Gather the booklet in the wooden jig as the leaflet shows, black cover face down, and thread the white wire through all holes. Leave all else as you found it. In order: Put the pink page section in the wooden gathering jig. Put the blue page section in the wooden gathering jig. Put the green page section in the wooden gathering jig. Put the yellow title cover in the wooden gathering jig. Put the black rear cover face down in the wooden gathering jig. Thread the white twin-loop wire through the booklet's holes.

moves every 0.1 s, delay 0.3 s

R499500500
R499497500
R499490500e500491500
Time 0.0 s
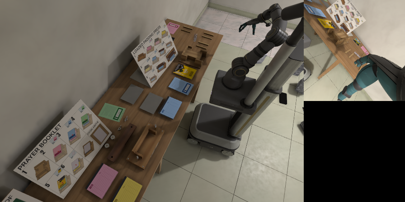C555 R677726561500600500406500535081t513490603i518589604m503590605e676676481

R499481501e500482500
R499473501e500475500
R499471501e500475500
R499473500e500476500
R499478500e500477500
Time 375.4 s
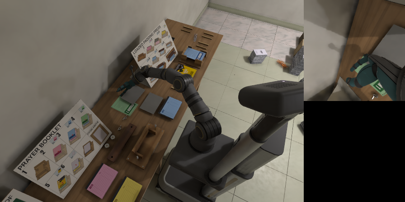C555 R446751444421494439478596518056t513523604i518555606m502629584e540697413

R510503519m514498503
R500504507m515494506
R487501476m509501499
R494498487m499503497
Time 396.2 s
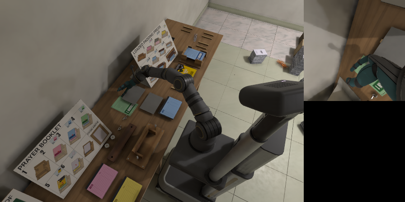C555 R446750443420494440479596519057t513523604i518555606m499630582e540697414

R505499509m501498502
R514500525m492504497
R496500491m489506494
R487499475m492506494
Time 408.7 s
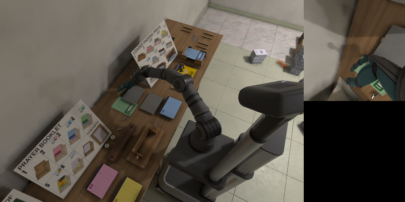C555 R446751444421494439479596518057t513523604i518555606m506630584e540698414

R514503524m485505492
R514503524m484504492
Rm488504492
Rm496505492
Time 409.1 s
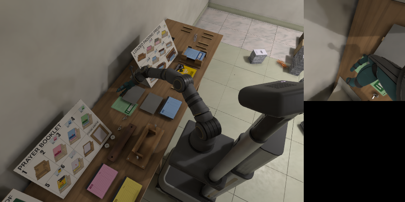C555 R445751442420494440479596518058t513523604i518555606m509632582e540697414

Rm504506492
Rm511506492
R494502489m515506492
R482502468m515505492
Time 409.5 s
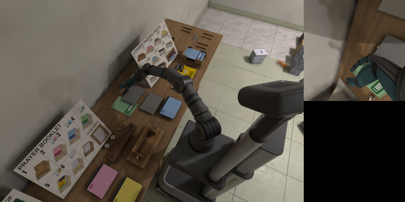C555 R448751449421492439478596517056t513523604i518555606m496628587e541701415

R486502476m513504492
R508501516m501505492
R514501526m487506492
R495501491m485506492
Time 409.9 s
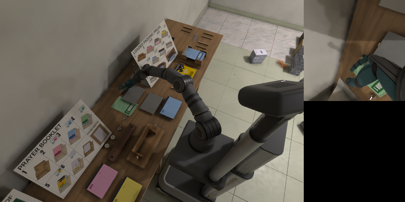C555 R448751447421493440478596517057t513523604i518555606m509630585e540698414

R488501476m485505492
R505502508m484505492
R513503523m484505492
R496504490m484504491
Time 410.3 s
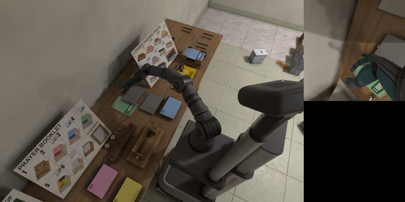C555 R447751447421493440478596517057t513523604i518555606m511631583e540699414

R489503476m492504492
R505504508m498504492
R511506520m502501497
R494504489m507502498
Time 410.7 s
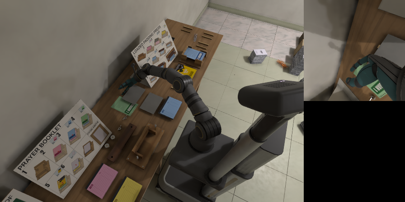C555 R447751447421493440478596518056t513523604i518555606m498629585e540699414

R488501475m513501500
R505501508m514496505
R511502521m506494508
R493501490m497497505
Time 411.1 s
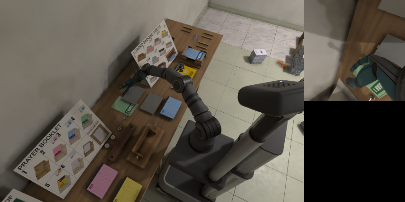C555 R447751447421493440479596517055t513523604i518555606m501627585e540699414

R486499475m492502499
R505499509m492503497
R514500525m495503496
R496500490
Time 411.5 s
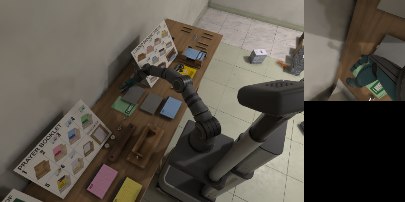C555 R447752447421493440479596517055t513523604i518555606m512625590e540700414

R485500470m497503496
R499500497m496505494
R512503523m491501499
R512502524m487499500
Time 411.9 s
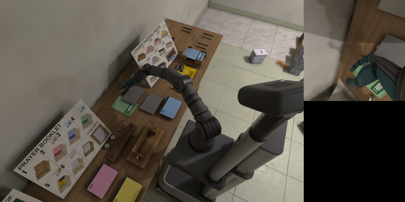C555 R447752447421493440478596517055t513523604i518555606m505627588e540700414

R507501511m490501497
Rm495504495
Rm502506493
Rm509507493
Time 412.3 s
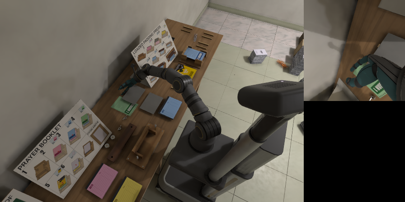C555 R448751448421493439479596517055t513523604i518555606m500627588e540701415

R494502489m515508490
R482502468m515507490
R487502476m514506489
R509502517m501504494
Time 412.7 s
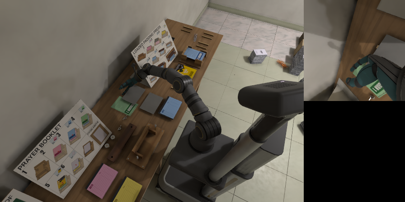C555 R449751449421493439478596517056t513523604i518555606m499627587e540701415

R514502528m486505494
R495502492m485506492
R488502476m485505492
R506503508m484505492
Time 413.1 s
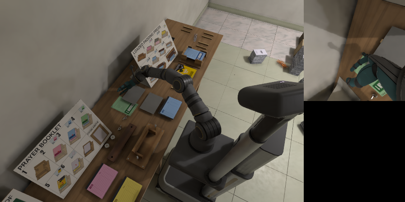C555 R446751444421493440479596517058t513523604i518555606m517631581e540698414

R513504523m484505492
R496504491m484504491
R489503477m489504491
R506504508m493503493
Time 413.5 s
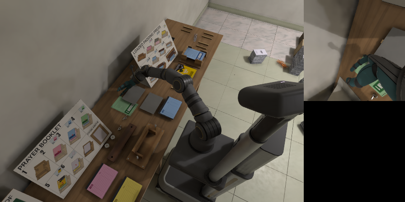C555 R446751444421493439478596518057t513523604i518555606m506631583e540698414

R511506520m495500499
R494504489m501500501
R488502477m510499503
R506501510m515497505
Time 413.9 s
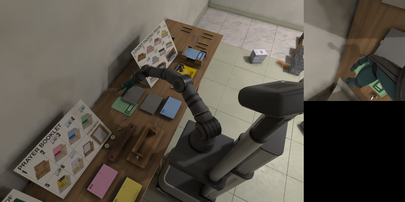C555 R447751447421494439478596518056t513523604i518555606m496628585e540698414

R510503520m512494507
R492502489m504497503
R487500475m495502498
R506499510m492504495
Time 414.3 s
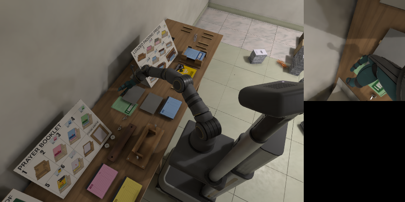C555 R448751447420494440480596518055t513523604i518555606m509627588e540698414

R514500525m494506493
R495500490m496505494
R484499470m498505494
R500500498m497506492
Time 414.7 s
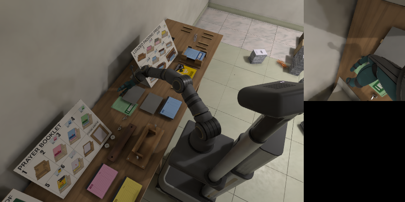C555 R447752447420493440479596517055t513523604i518555606m506626589e540699414

R516501527m495506492
R515502527m494505492
hold
Rm499505492
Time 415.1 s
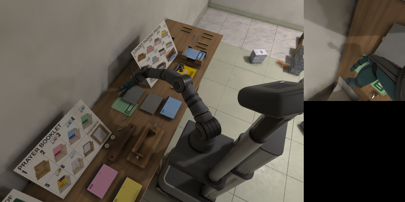C555 R446751444421493440478596517056t513523604i518555606m504628587e540697413

Rm502506492
Rm504506492
Rm503500500
Rm501490509
Rm500484514
Rm499483513
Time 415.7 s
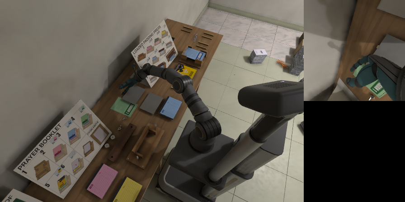C555 R448751448421492439478596516056t513523604i518555606m502628587e540701415

Rm499482511
Rm499480509
Rm499480508
Rm500484505
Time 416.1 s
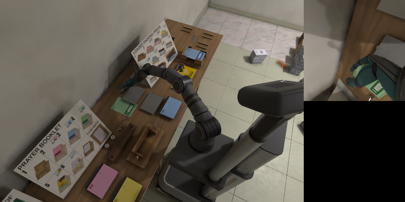C555 R449752449421493440479596517047t513523604i518555606m503610603e540701415

Rm500491502
Rm500493501
hold
Rm500495500
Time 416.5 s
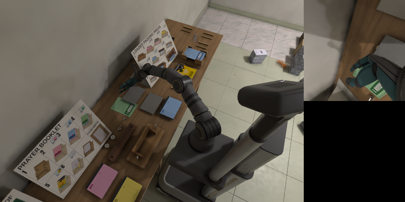C555 R449752449421493440479596517035t513523604i518555606m502586613e540701415

Rm500495500
Rm500494500
R504490498500497499500m500494499
R510474495501492498500
R520466484503481495500m501495499
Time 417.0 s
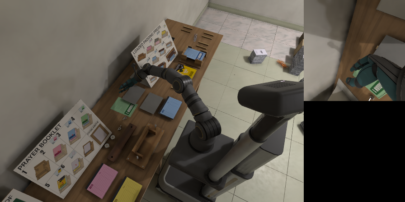C555 R449752449421493440479596517030t513523604i518555606m502576614e540701415

R531472467505467492500m501494498
R537483453507456489500m500494498
R538491448509451489500m500495498
R534496449511450491500m500495497
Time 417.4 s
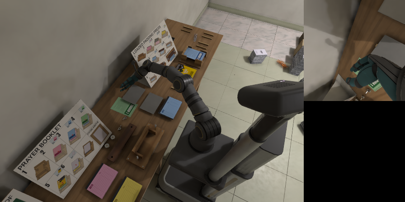C555 R452745447427496432480597516026t513523604i518555606m503569613e541698414

R529501453512450493500m500495497
R523505459513450495500m500495497
R519507467514450496500m500495497
R513507475515449499500m500496497
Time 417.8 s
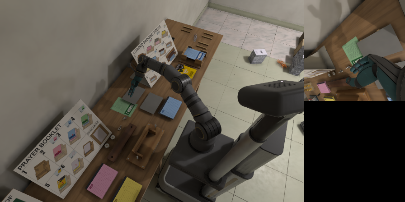C555 R466741430469510406483597516023t513523604i518555606m503562611e537695410

R508507482515450501500
R501508487514450504500
R495508492513451506500
R487507496512450508500
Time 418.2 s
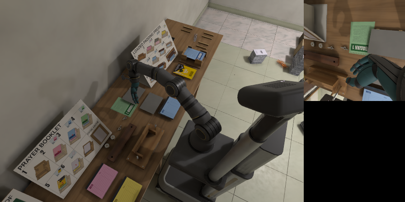C555 R477743416537530412475594521019t513523604i518555606m503554606e528693403

R480507499510451510500
R474507500509451512500
R469508500507451513500
R464507500505451514500
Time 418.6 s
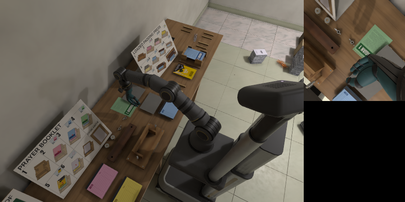C555 R477747414578546457456589515019t513523604i518555606m503554605e521691394

R461508499502452514500
R461508498500452515500
R465509496497451515500
R475511494495451514500
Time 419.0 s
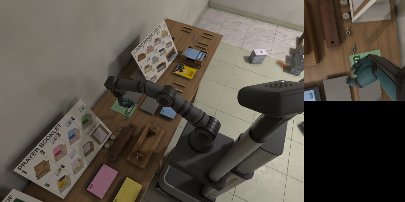C555 R468750415581559507441581494019t513523604i518555606m503554605e517691387

R488513491493452513500e521479514
R498518491492454512500
R503524493491458510500
R503527497492469507500
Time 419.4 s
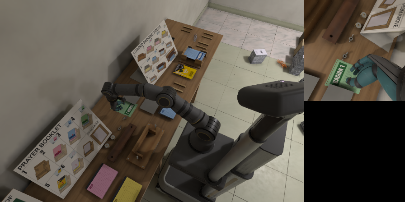C555 R452754415544573552446568450019t513523604i518555606m503554605e518689386

R502525500495484503500
R502519502
R502515503500499500500
R502509503
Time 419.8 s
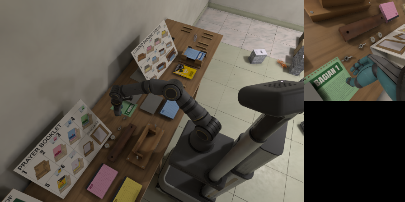C555 R450763412504582557473556421019t513523604i518555606m503554605e525684393

R501505502
hold
hold
hold
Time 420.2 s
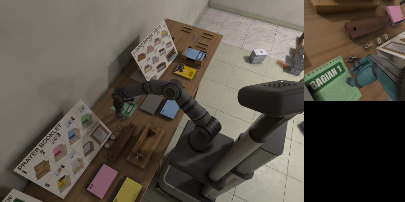C555 R451769413501583556477554419019t513523604i518555606m503554605e525687395

R501500501
R501501502
R502501503
R502501504
R502500504
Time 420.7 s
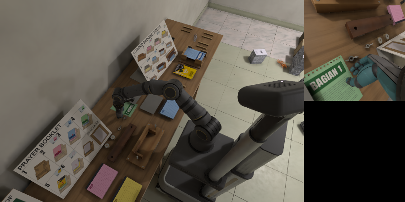C555 R451770413501583556477554419019t513523604i518555606m503554605e525687395

R502500504
R502500504
R502500504
R502499504
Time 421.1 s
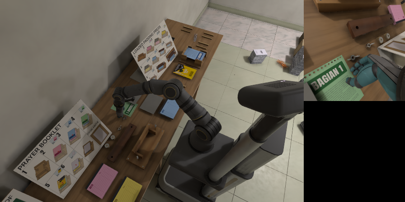C555 R451770414501583556477554419018t513523604i518555606m503554605e525687396

R502499504
hold
hold
hold
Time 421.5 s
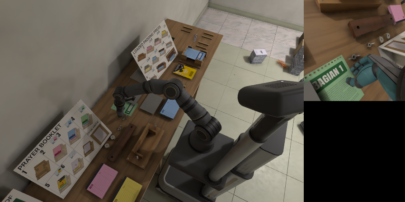C555 R452770415501583556477554419019t513523604i518556606m503554605e525687396

R501501502500499500500
R501502502500498500500
R501503503
R502502504
R502502505
hold
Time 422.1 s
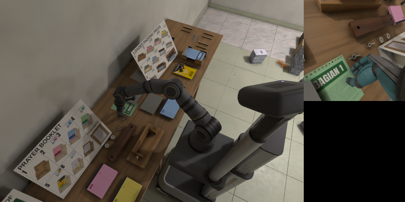C555 R452770415500583555477554419019t513523604i517557606m503554605e526687396

R502502505
hold
hold
hold
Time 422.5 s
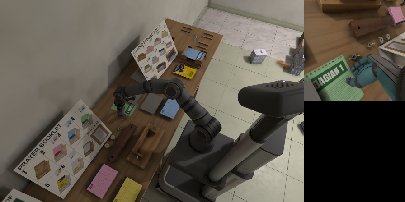C555 R452770415500584555478553418020t513523604i517557606m503554605e526687397

R501502503502500499500
hold
R501502502502500499500
R501501502503500499500
R501500502504500499500
R501500502505500500500
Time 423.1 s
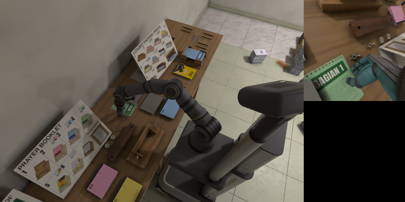C555 R452770415500583556478554419020t513523604i517557606m503554605e526687396

R501499502505500500500
R501499501504501499500
R501499501504501499500
R501499501504501499500
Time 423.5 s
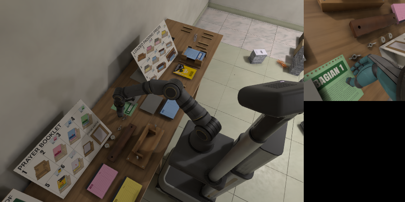C555 R452769415501581559478557421020t513523604i517558606m503554605e525686395

R500499501504500500500
R500499501504500500500
R501499501504501500500
R501499501504501499500
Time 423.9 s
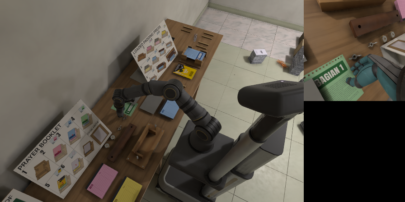C555 R452769415502578563478561424020t513523604i517559606m503554605e525685393

R501499501
R500499501502500500500
hold
R500499502501500500500
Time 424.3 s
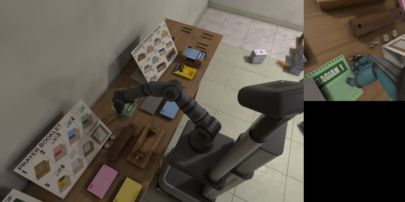C555 R452769415502575566477565427021t513523604i518559606m503554605e524684392

hold
hold
R501500501502500500500
R501499501503500500500
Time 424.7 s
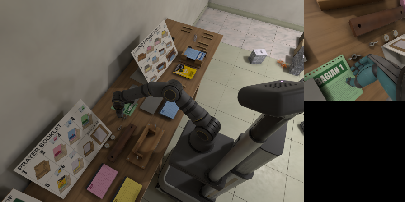C555 R452769415503574567478566428020t513523604i518559606m503554605e524684391

R501499501503501500500
R501498501503501499500
R501498501504501499500
R500498501504500499500
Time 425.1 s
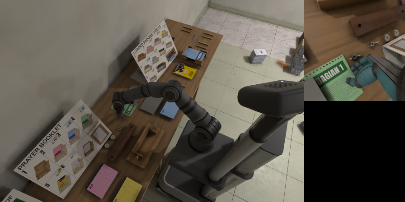C555 R452768415503572569477568430020t513523604i518559606m503554605e524683390

R500499501504500500500
R500499501504500500500
R501498501503501500500
R501498501503501500500
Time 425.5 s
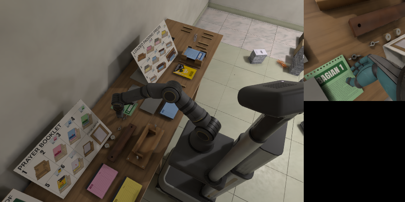C555 R452768415504570572477571433020t513523604i518559606m503554605e523683389

R501498501
R501498501503500500500
hold
R501498501503501500500
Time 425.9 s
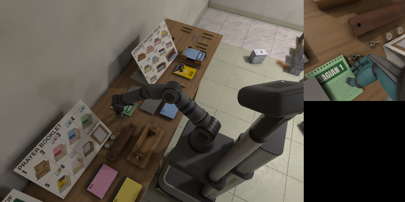C555 R452767414505567574477573436020t513523604i518559606m503554605e523682387

R501498502
R501498502502501500500
R501498502
hold
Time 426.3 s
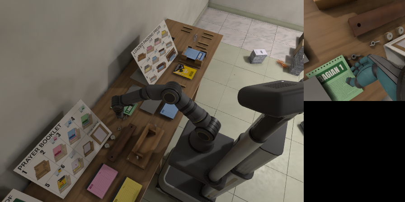C555 R452767414505565576476575438020t513523604i518558606m503554605e522682386

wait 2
R501499502501500499500
R501498502
R501498502502500499500
R501498502
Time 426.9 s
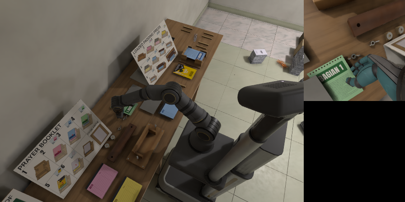C555 R452766414505564577476575439020t513523604i518558606m503554605e522681386

R500498502501500499500
R500497502501501498500
hold
R501497502
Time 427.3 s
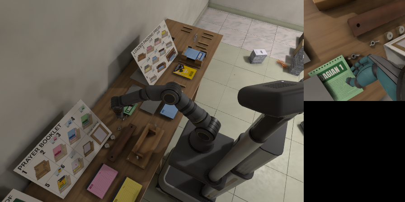C555 R452766414506563578476576440020t513523604i518558606m503554605e522681385

R501497502501500499500
R501497502
R500498502501500498500
R501498502
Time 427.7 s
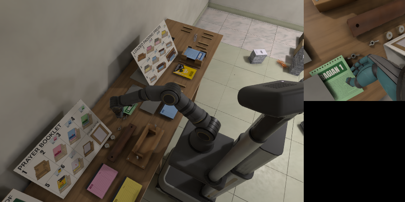C555 R452765414508562578477577441020t513523604i518558606m503554605e522682385

R501497502
R501497503501500499500
hold
hold
